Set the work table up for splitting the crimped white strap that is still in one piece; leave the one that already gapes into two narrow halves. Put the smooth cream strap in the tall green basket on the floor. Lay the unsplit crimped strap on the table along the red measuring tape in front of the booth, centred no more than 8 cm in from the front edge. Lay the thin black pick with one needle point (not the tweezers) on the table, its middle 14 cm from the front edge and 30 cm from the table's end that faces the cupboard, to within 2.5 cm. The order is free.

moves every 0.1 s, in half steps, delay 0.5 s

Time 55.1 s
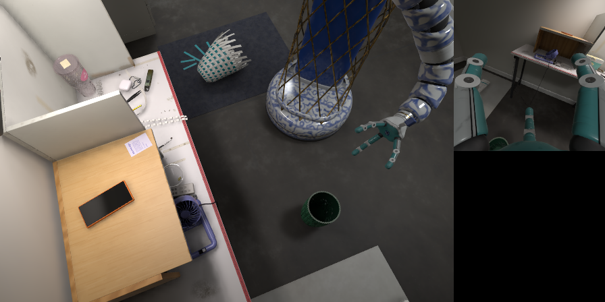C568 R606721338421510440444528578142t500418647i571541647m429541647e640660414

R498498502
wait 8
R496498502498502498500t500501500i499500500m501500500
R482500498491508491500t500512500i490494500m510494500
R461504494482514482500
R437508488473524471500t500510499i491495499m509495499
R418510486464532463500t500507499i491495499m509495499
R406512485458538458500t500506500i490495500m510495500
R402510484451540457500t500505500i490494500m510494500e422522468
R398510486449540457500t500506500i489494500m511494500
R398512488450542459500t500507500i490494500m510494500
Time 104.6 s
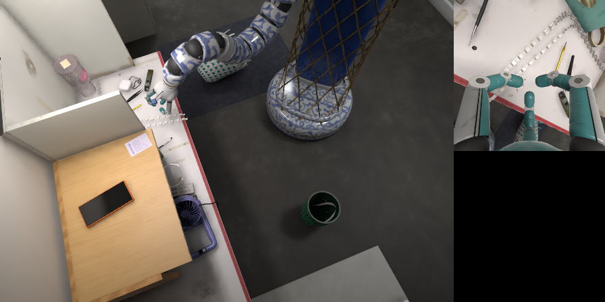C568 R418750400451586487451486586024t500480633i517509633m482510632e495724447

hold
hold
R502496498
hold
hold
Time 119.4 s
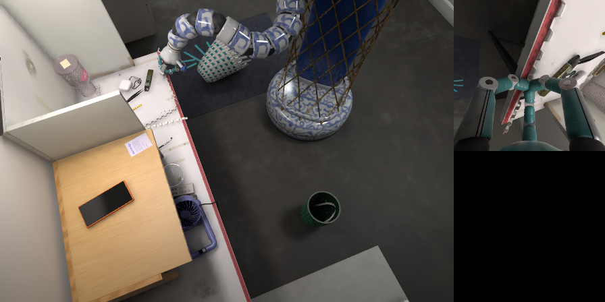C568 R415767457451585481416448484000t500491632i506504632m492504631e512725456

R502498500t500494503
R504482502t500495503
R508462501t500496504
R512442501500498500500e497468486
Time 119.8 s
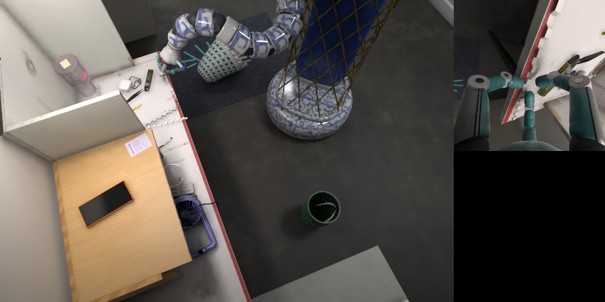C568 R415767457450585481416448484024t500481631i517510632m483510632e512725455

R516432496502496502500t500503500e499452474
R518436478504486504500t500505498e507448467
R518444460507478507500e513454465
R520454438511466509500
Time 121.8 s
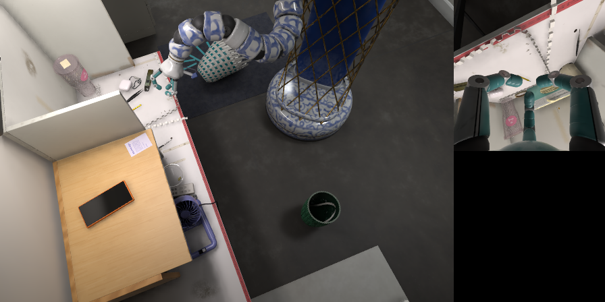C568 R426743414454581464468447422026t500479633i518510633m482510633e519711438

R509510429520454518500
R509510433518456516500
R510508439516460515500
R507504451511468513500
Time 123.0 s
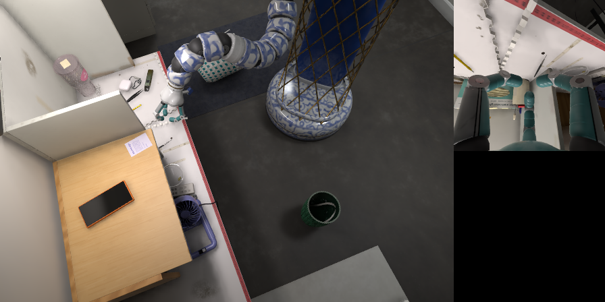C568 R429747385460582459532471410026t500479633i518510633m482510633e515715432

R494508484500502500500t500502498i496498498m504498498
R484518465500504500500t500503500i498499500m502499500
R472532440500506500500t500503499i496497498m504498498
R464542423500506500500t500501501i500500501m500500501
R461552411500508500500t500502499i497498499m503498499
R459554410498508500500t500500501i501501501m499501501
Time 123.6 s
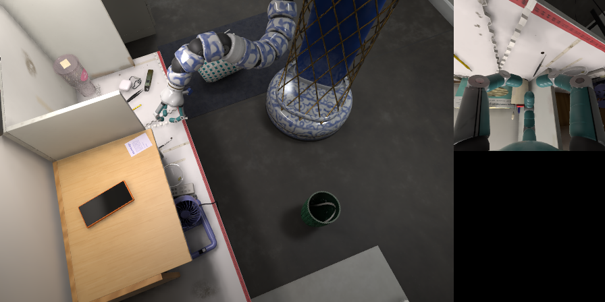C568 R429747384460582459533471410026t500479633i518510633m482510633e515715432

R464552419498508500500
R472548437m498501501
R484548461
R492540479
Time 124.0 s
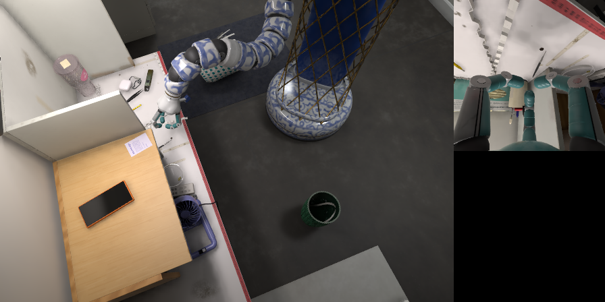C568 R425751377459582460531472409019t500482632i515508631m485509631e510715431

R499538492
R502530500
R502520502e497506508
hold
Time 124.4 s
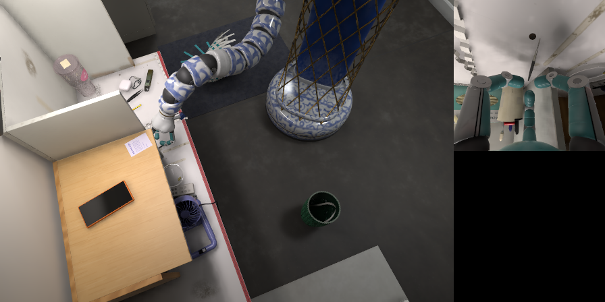C568 R419758365458583463527472408020t500482633i515509632m485509632e501715429

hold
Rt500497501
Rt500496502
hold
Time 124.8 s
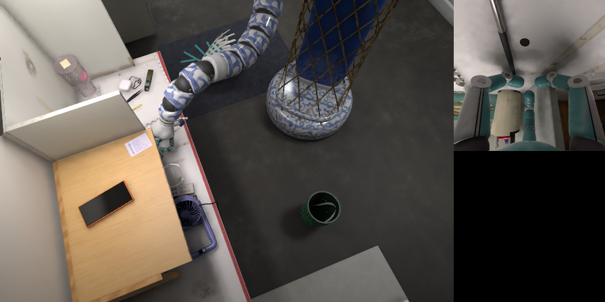C568 R417766361458582462527471408021t500482633i516509632m484509632e498718430

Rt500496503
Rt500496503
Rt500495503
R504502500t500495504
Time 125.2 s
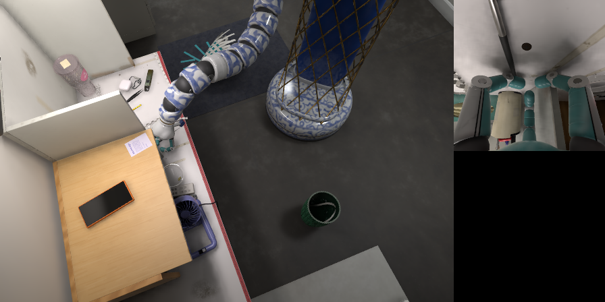C568 R417766361457582462527471408019t500484631i516509632m484509632e498717430

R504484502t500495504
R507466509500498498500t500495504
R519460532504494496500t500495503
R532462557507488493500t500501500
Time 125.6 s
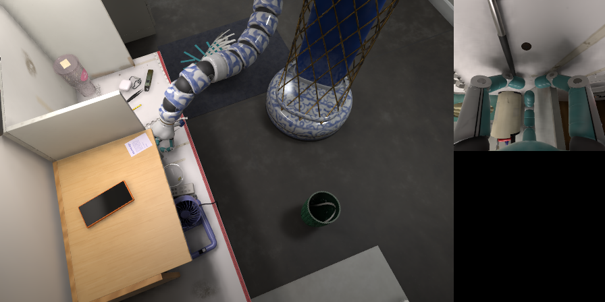C568 R417766361457582462527472408020t500483631i516509632m484509632e498717430

R539480570509484491500t500503498
R539500568509484489500
R527520550
R517532528506494495500
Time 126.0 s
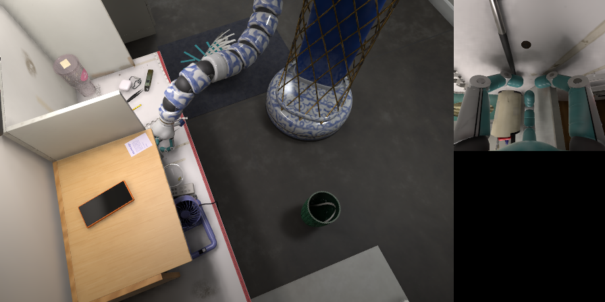C568 R417765361458582462527472408022t500479634i516509632m484509632e498717430

R507532511
R504528504
R504518502
hold
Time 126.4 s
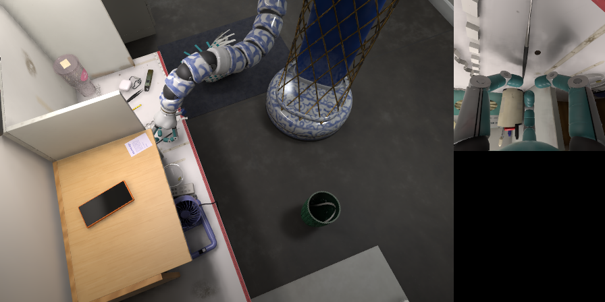C568 R422761370463585462532473409022t500481633i516509632m484509632e503716432

hold
hold
hold
R502500500t500505500i496498500m504498500
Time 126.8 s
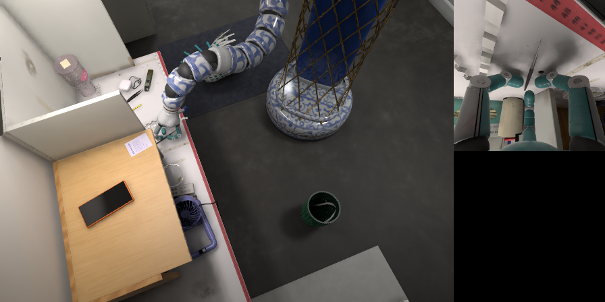C568 R424766374466586463534475409021t500481633i516509632m484509632e504719433

hold
R502502500t500504500i496497500m504498500
Rt500504500i496497500m504497500
R502502502t500504500i496497500m504497500
Rt500504500i496498500m504497500
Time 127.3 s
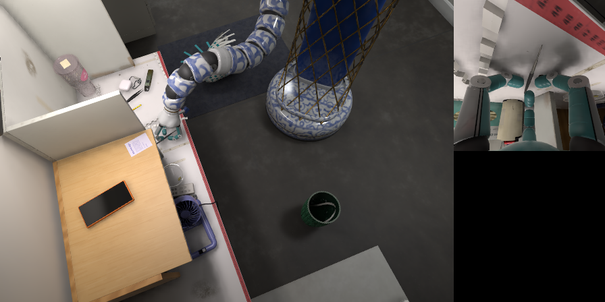C568 R424767374466587463534475409021t500482632i516509632m484509632e504720433

R500502502t500499500i500499500m505498500
Ri501499500m505498500
Rt500501500i499498499m501500499
Rt500503499i496497498m502499498
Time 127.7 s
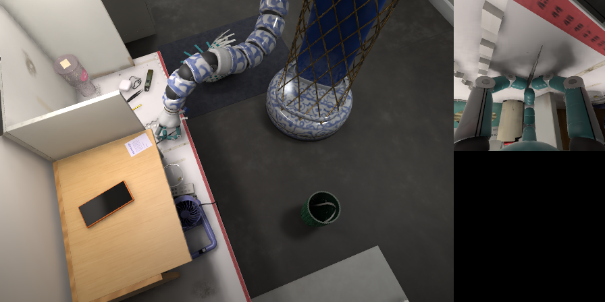C568 R424768374466587463534475409009t500488632i510506632m489506633e504720433

R502502500t500504498i495496496m503498496
Rm503498497
hold
R502500500m502499499
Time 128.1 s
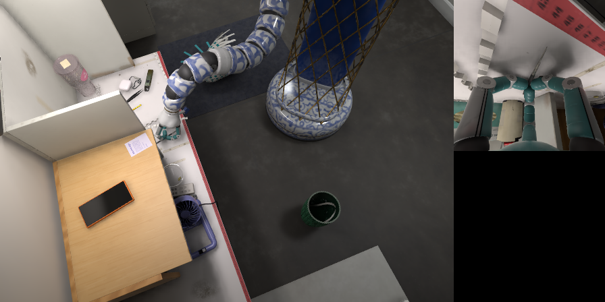C568 R424768374466587463534475409004t500488632i509506633m494504633e504720434

R502492500
R502482500
R502468500
R502454502t500502499i498495499m501500500e501470490
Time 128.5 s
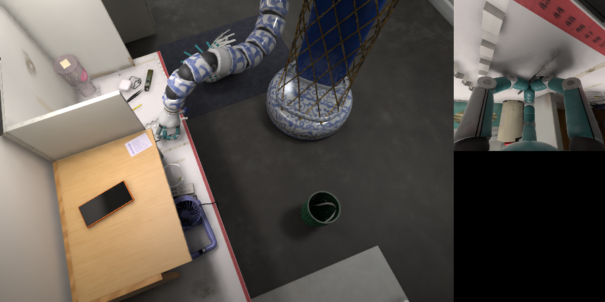C568 R424768374466587463534475409002t500490632i508507632m495503631e504720434

R500440504i499495499
R497426510496500502500
R490418523492500505500
R485412534489500509500m501500499
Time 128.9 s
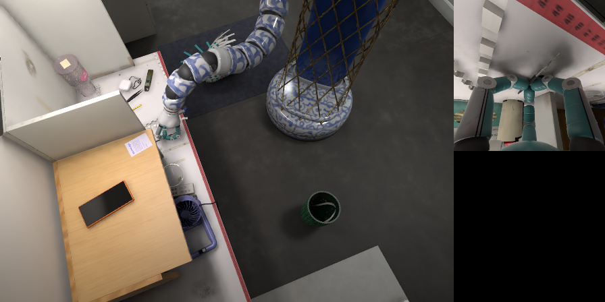C568 R424767374466587463534475409002t500489632i508507632m495503631e504720433

R481424536489500511500
R483438534491500511500t500503498i498496497
R488460523
R497480512496500504500t500504498i497495497m502499499
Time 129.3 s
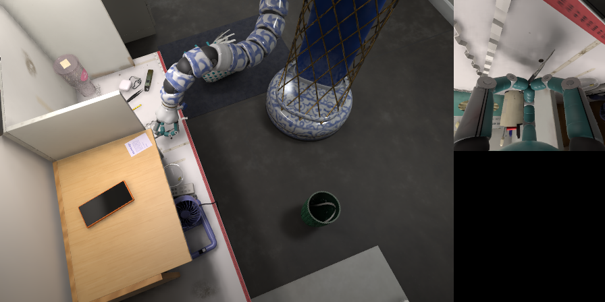C568 R423758374465586462534474410003t500489633i508506633m495503631e504715432

Ri498495497
R502496502t500503498i499496498m501500500
hold
hold
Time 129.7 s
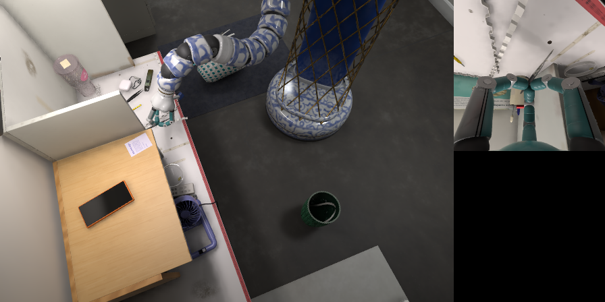C568 R420747380461582457536471411003t500489633i508506633m495503631e505712433

R490496519
R474494539
R452492567e463498536
R438492589498498500500
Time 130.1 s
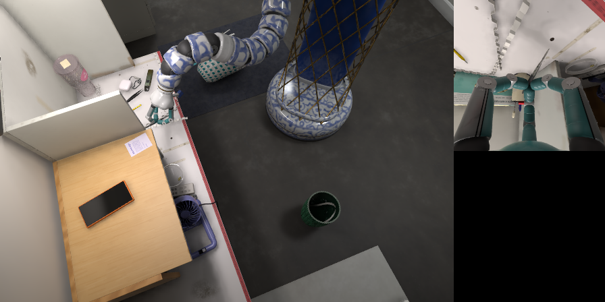C568 R420745380460581457536470412003t500489633i509506633m495503631e506712434

R428492604
R424496608
R430510599
R442528584504500498500
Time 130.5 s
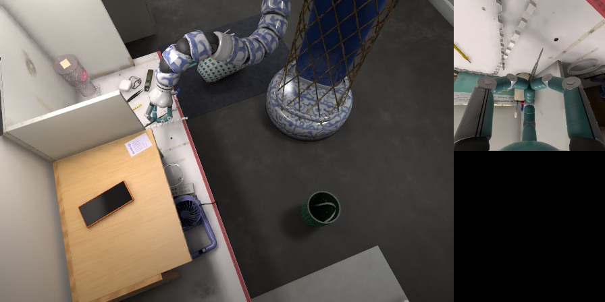C568 R418745383460581457536470412003t500489633i509506633m495503631e505712435

R460550558506500495500
R477568534509500493500
R490576517509500493500
R497580508509500493500e487522513
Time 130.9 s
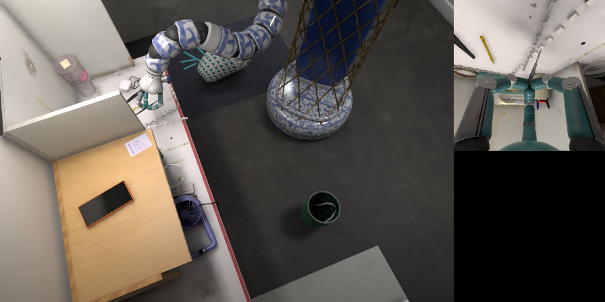C568 R407744398460580456537469412003t500489633i509506633m495503631e496712443

R502570504e495520509
R504558502506500495500i497496497m501499499e497518506
R504542500i496495497
R504534500i497496497
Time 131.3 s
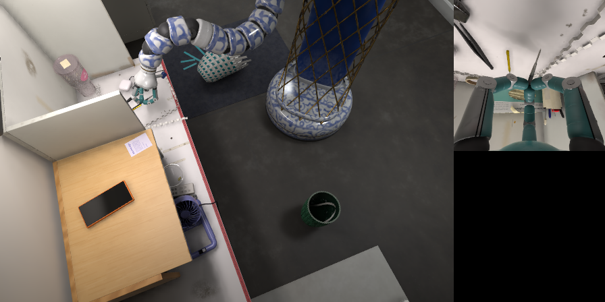C568 R400752407463583458536471411003t500489633i509506633m495503631e488716451

R504522500i498496498m500500499
hold
hold
R502500502
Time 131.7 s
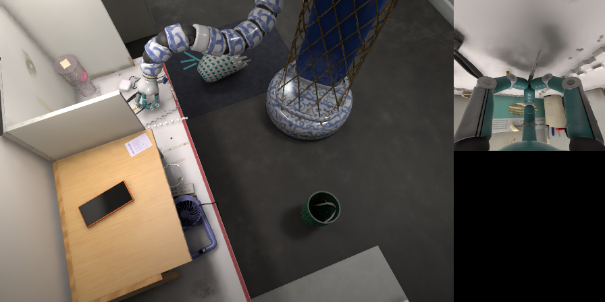C568 R400763408465585461535474410003t500489633i509506633m495503631e487719452

hold
hold
Rt500502498i498497498
Rt500501499i499499499
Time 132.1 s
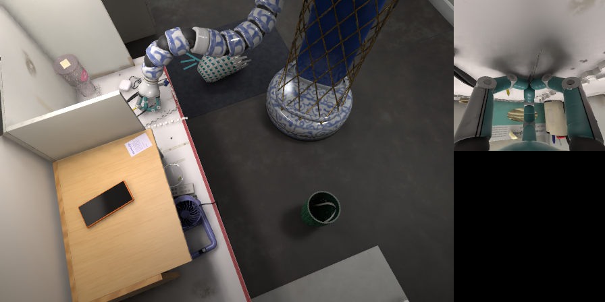C568 R400767408466586462535474410003t500489633i509506633m495503631e487721453

Rt500499500i501501500m499501500
Rt500497500i503502500m497502500
Rt500494500i505503500m495503500
Rt500494500i506503500m492505501
hold
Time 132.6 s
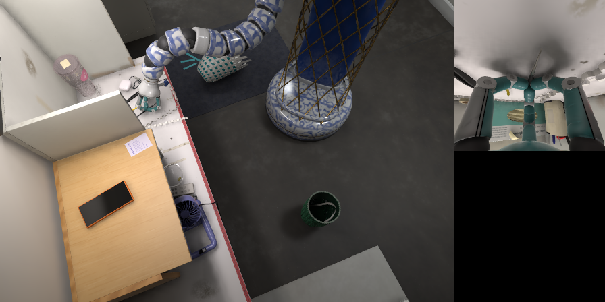C568 R400767408466586462535474410003t500489633i509506633m494503631e487721453

Ri502500500m495503502
R502494500
R504482502
R507466505
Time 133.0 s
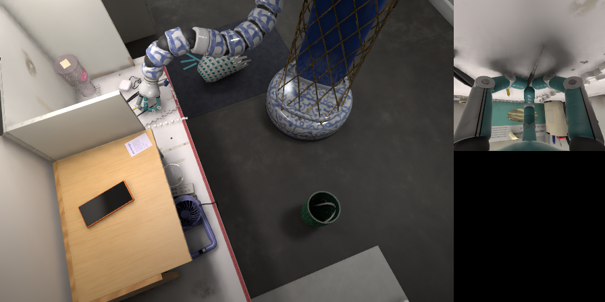C568 R400767408466586462535474410009t500486633i512508633m492505631e487721453

R509452509498500502500
R514444515
R522434524494500505500
R532424535493500507500
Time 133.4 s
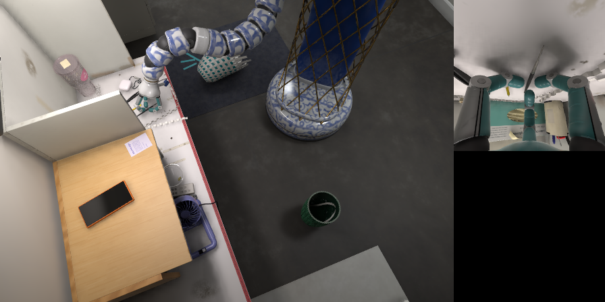C568 R400767408466586462535474410019t500482633i515509633m485509632e487721453

R543414544489500509500
R547404552487500511500e552482497
R550404553487500511500e550480499
R545408550487500511500e542478500
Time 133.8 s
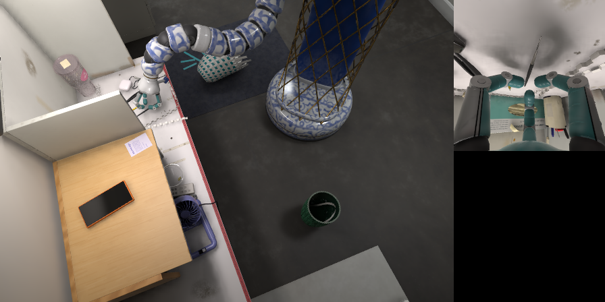C568 R401762409465585461535474410020t500482633i516509633m485509633e488719452

R538426542489500509500e536474496
R529444531493500507500e531470489
R520464518e521474488
R509480513498500502500e509482493
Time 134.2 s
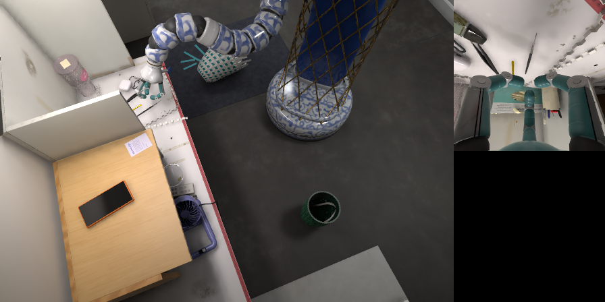C568 R407749415461582457536471412020t500482633i516509633m485509633e495718452

R505490508
hold
hold
hold
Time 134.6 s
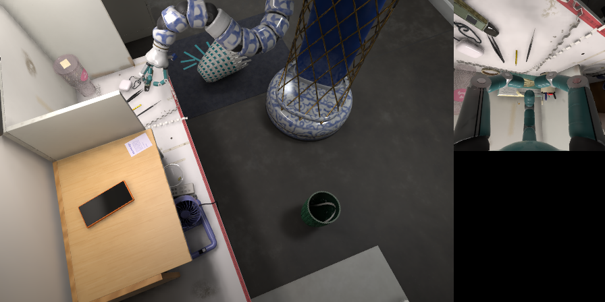C568 R413737421457576452538467414020t500482633i516509633m485509633e501714451

hold
hold
hold
hold
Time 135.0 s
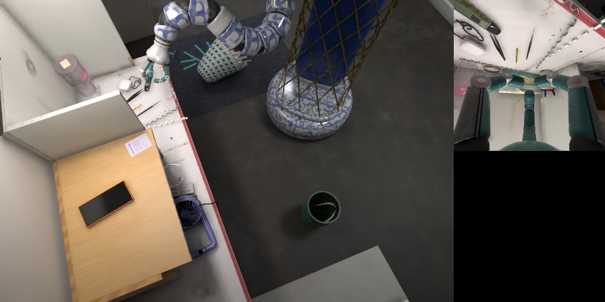C568 R413735423456575451539467414020t500482633i516509633m485509633e503712450

hold
hold
hold
hold
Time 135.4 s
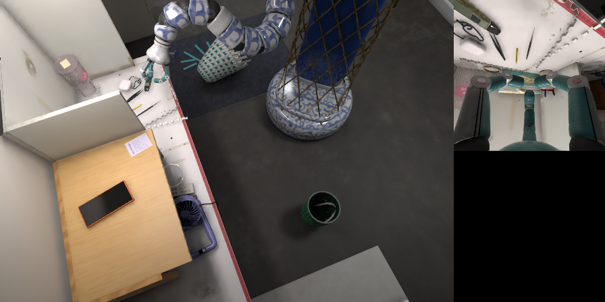C568 R413735423456575451539467414020t500482633i516509633m485509633e503712450

hold
hold
